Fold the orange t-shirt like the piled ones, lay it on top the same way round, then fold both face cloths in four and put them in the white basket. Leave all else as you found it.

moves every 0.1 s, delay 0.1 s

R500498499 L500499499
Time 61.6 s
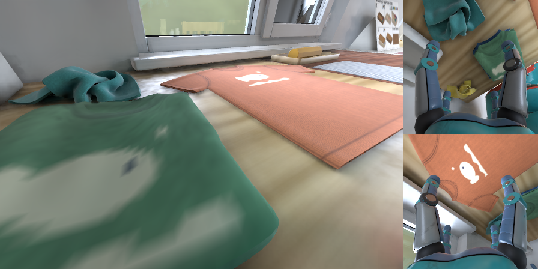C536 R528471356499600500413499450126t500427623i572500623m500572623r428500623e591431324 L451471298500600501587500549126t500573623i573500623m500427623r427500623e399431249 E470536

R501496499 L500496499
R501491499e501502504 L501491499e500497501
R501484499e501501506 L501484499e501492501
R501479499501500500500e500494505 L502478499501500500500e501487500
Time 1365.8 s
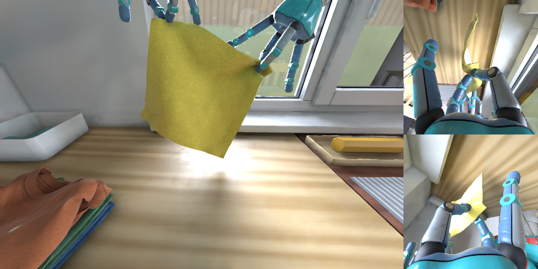C530 R532507335452588502485494401000t500492620i581500620m500506618r419500620e612467286 L485487335510599499431508572002t500508620i575500622m500494619r425500621e428423286 E500530

R505488501499503487500 L499515504501502499500
R504487501498503487500 L499515504500502498500
R502488501498503489500 L499514503500502498500
R501489501499503491500m500482487 L499513502500502498500
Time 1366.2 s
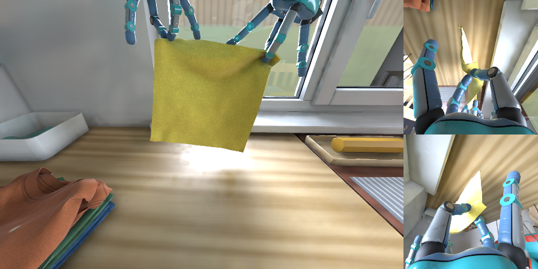C530 R534503336470595501480494402000t500492620i581500620m500506619r419500620e606460288 L485494337512599499434509574002t500508620i575500622m500494619r425500621e427427288 E500530

R501492500500502493500 L500510501
R501493500500502495500 L499506501501501499500
R500495500500501497500 L499502501
L500500500
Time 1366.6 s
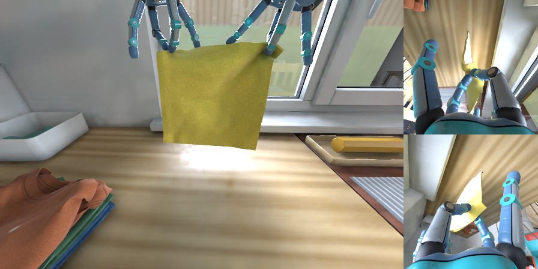C530 R535500337479598501476496403000t500492620i581500620m500506619r419500620e602456290 L484499338514599499435510576002t500508620i575500622m500494619r425500621e426430289 E500530

hold
hold
hold
hold
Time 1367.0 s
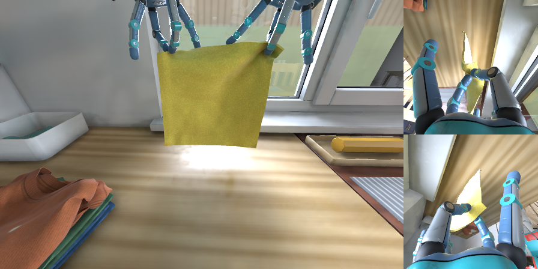C530 R535500337479598501476496403000t500492620i581500620m500506619r419500620e601456290 L484499339514599499435510576002t500508620i575500622m500494619r425500621e426430290 E500530

hold
hold
hold
hold
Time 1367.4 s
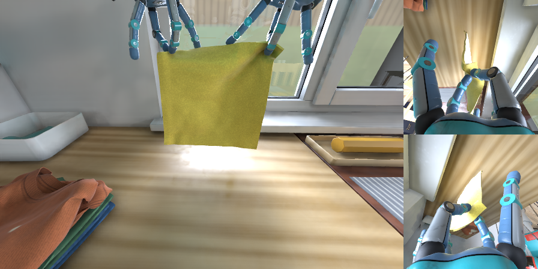C530 R535500337479598501476496403000t500492620i581500620m500506619r419500620e601456290 L484499339514599499435510576002t500508620i575500622m500494619r425500621e426430290 E500530

hold
hold
hold
hold
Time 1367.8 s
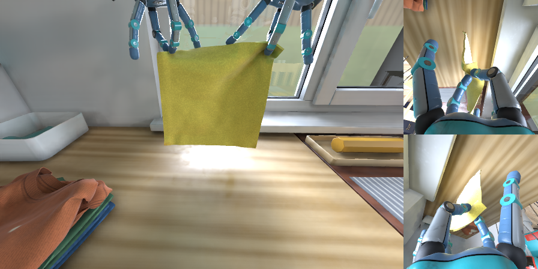C530 R535500337479598501476496403000t500492620i581500620m500506619r419500620e601456290 L484499339514599499435510576002t500508620i575500622m500494619r425500621e426430290 E500530

hold
hold
hold
R500501501 L500501501
R500504503e498501501 L500505503500499500500
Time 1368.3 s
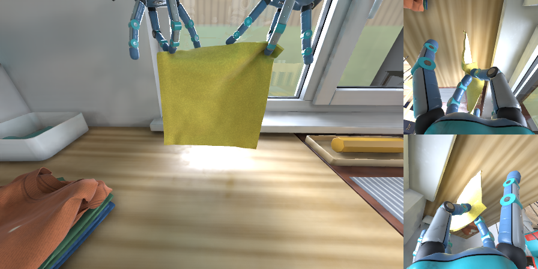C530 R535500337479598501476496403000t500492620i581500620m500506619r419500620e601456290 L484499339514599499435510576002t500508620i575500622m500494619r425500621e426430290 E500530

R500507504e498501501 L500509505
R500509504 L500511505500499500500
R500510503 L500512503500499500500
R500512501 L500514501500498501500
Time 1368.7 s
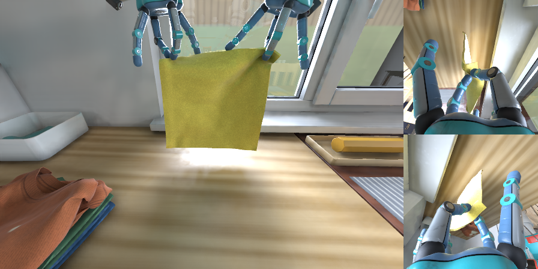C530 R535503339479598501476496403000t500492620i581500620m500506619r419500620e600456291 L485503341514599499434510575002t500508620i575500622m500494619r425500621e427433291 E500530

R500513498 L500514498
R500513494499500500500 L500513494500499500500
R500510489 L499510489
R500507485 L499507485499500500500
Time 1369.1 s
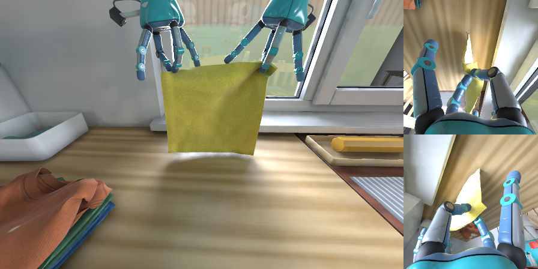C530 R535509338479598500476495403000t500492620i581500620m500506619r419500620e601460291 L485509340514599499433510573002t500508620i575500622m500494619r425500621e428435292 E500530

R500504483499500499500 L500504483
R500503482498500499500 L500503482499500500500
R499503481498500499500 L499502482
R499503481498500499500 L499503481499500500500
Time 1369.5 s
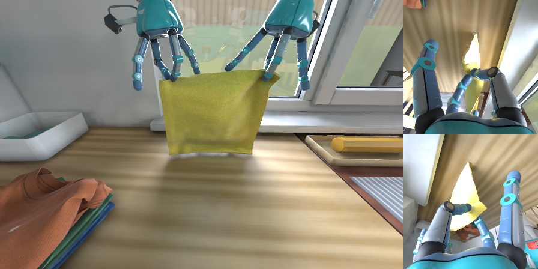C530 R535512332480598499476494403000t500492620i581500620m500506619r419500620e604461290 L484512334514599498433511573002t500508620i575500622m500494619r425500621e426433291 E500530

R500503482498500499500e505498497 L499504482499500500500e499493496
R500505483498500500500e505498497 L500505483499500500500
R499506484498499500500 L500506483498500501500
R500508484498499499500 L500507484
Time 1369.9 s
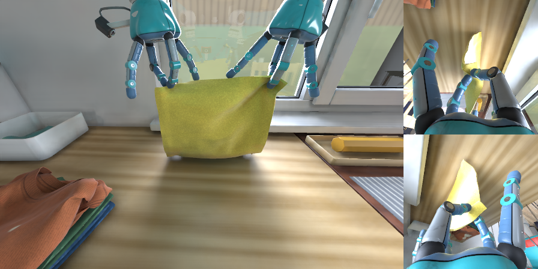C530 R534514325481598496476491403000t500492620i581500620m500506619r419500620e606460288 L484515326514599497433512573002t500508620i575500622m500494619r425500621e424430290 E500530

R500508484498500499500 L500508485499500501500
R500508484498500500500 L500508485
R499509485498500500500 L499509484499500501500
R499510485498500499500 L499510485
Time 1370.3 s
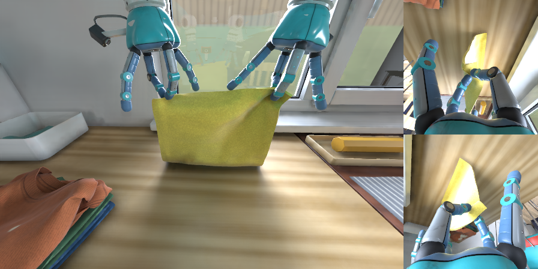C530 R534518318482598493476489404000t500492620i581500620m500506619r419500620e608462288 L484519320512599495432512573002t500508620i575500622m500494619r425500621e425429289 E500530

R500510485498500499500 L500510486498500500500
R500509486498500500500 L500509486
R500509486498500500500 L499510485499500501500
R499510486 L499510486499500501500
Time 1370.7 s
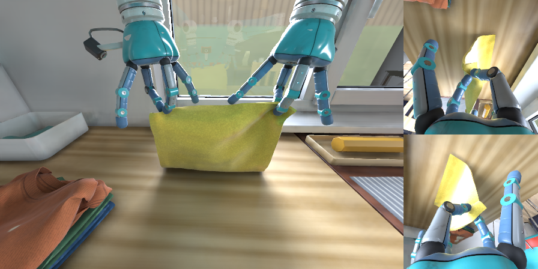C530 R534523312482598490476486404000t500492620i581500620m500506619r419500620e609464287 L484523314512599493432513572002t500508620i575500622m500494619r425500621e425429289 E500530

R500511486498500499500 L500511487
R500511487 L500511486499500500500
R499511487498500500500 L500511486
R499511486498500500500 L499511487499501501500
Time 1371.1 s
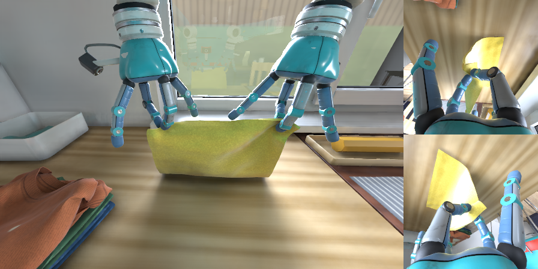C530 R534529306484598488476484404000t500492620i582500620m500506619r418500620e610467287 L483529308511599492432514572002t500508620i575500622m500494619r425500621e427430290 E500530

R500511486498500500500 L499511487
R500511487 L500511487499500500500
R500511487499500499500e501502500 L500511487499500500500
R500511487498500499500 L500511486499500501500
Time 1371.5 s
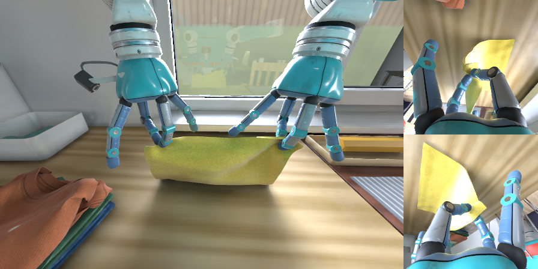C530 R533534301483597485476481405000t500492620i582500620m500506619r418500620e610470287 L483534303510599490432514572002t500508620i575500622m500494619r425500621e429431290 E500530

R499511487 L499511487499500501500
R500511487498500500500 L500511487
R500511487 L500511487499500500500
R500511487499499500500 L499511487
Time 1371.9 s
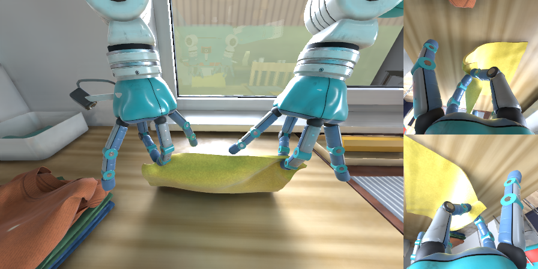C530 R533539296484597483475479405000t500492620i582500620m500506619r418500620e610472287 L483540297509599489432514572002t500508620i575500622m500494619r425500621e433432291 E500530

R500511487498499499500 L500511487499500501500
R499511487 L500511487
R499512487499500500500 L499511487499500500500
R500511487499500500500 L500511487499500500500
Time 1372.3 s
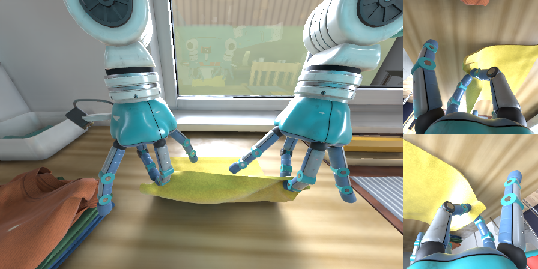C530 R533545290485597480476477406000t500492620i582500619m500506619r418500619e610475287 L483545292508599487432515572002t500508620i575500622m500494619r425500621e437433291 E500530

R500509488499500500500 L500510488
R500508490499500500500 L499508490
R500506492499500500500 L500505492
R500503494 L500503494499500500500
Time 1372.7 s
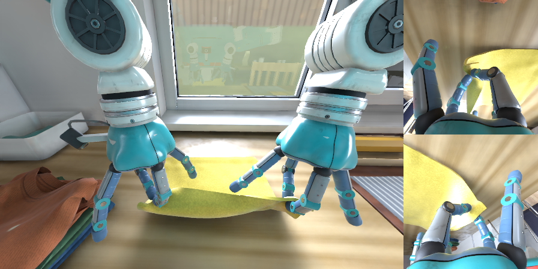C530 R533550286485597479476476406000t500492620i582500619m500506619r418500619e610479287 L482550287508599486432515572002t500508620i575500622m500494619r425500621e442435292 E500530

R500501496 L500502497
L500500499
hold
hold
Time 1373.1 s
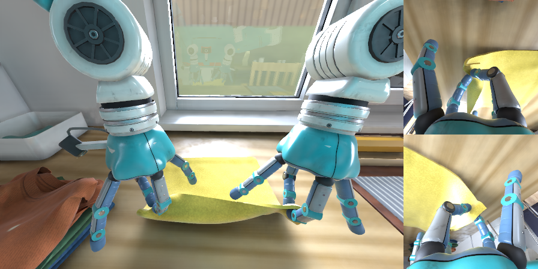C530 R533551284485596478476475406000t500493620i582500619m500506619r418500619e610480287 L482551286508599485432516572002t500508620i575500622m500494619r425500621e443436292 E500530

R500497501 L500497501501500500500
R500496504 L500495503502499500500
R500494506501500500500 L500493505
R500492508502500500500 L500492507502499501500
R500491510503500500500 L500491510503499501500
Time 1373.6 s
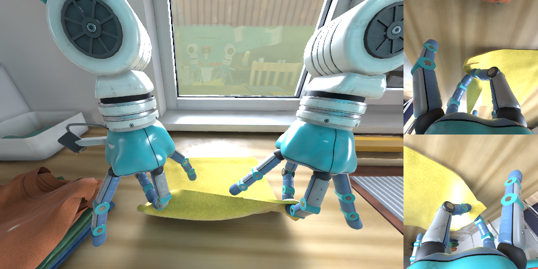C530 R533550286485597478476475406000t500493620i582500619m500506619r418500619e610479287 L482550287508599487432515571002t500508620i575500622m500494619r425500621e443434291 E500530

R501491512503499500500 L500491511503499501500
R501492512503499500500 L500491511503498501500
R500494513 L500493511503498501500
R500495513501500500500 L500494512
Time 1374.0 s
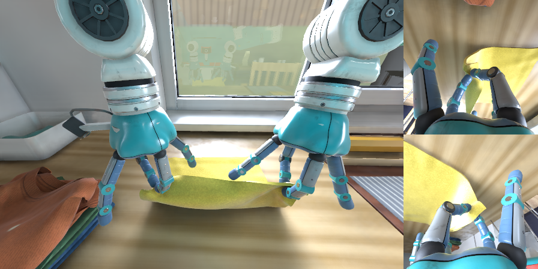C530 R533547291485597482477479405000t500492620i583500619m500506619r417500619e610476287 L483547292507599492430511570002t500508620i575500622m500494619r425500621e442432290 E500530

R500495513 L500495513501499500500
R500495514 L500496513500498500500
R500496515 L500496513500498500500
R500497515 L501496513500498500500
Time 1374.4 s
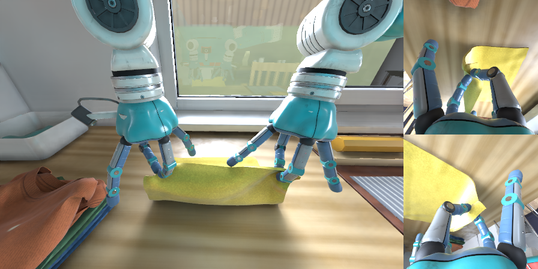C530 R533545297485597483477480405000t500492620i583500619m500506619r417500619e609475288 L483545298506600493428509569002t500508620i575500622m500494619r425500621e440432291 E500530

R500497514 L500497514500498500500
R500497514e497496502 L500498513500498500500
R501498514499500500500 L500499513500498500500
R501501513498500500500 L500500512
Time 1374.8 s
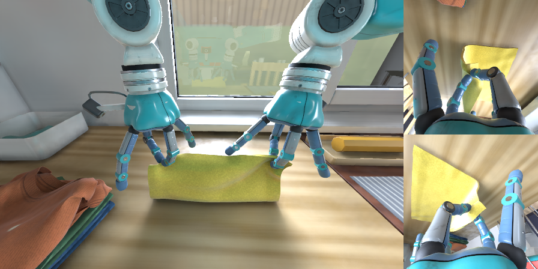C530 R533544304485597483477480405000t500492620i583500619m500506619r417500619e607475289 L483544304507600493426510567002t500508620i575500622m500494619r425500621e437435292 E500530

R500503513497500500500 L501502512500499500500
R500504514496500499500 L501504512500498501500
R500506513496500499500 L500506512
R501508513496500499500 L500507511501499500500
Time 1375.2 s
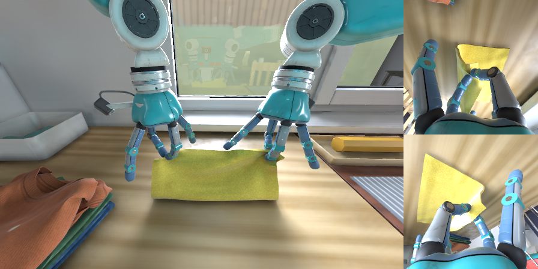C530 R534546310486597478477475406000t500493620i583500619m500506619r417500619e604477290 L483546310506600493424509565002t500508620i575500622m500494619r425500621e436438294 E500530

R500508512496500500500 L500508511501498500500
R500508512496500500500 L500508511
R500508511496500499500 L500508510500499500500
R500509511496499499500 L501509509500499501500
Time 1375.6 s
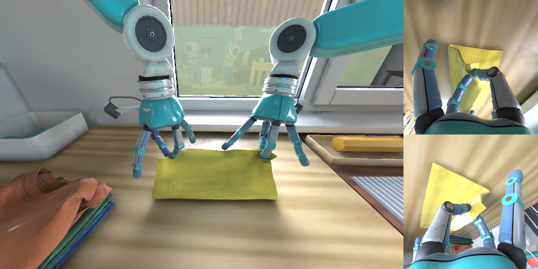C530 R534550315486595472477469408000t500493620i583500619m500506619r417500619e600480292 L483549315506600494423509563002t500508620i575500622m500494619r425500621e437443296 E500530

R500509510496499499500 L500509509500498501500
R500509510495500499500 L500509509
R500510510495500499500 L500510509500499501500
R500511509495499499500 L500511508500499501500
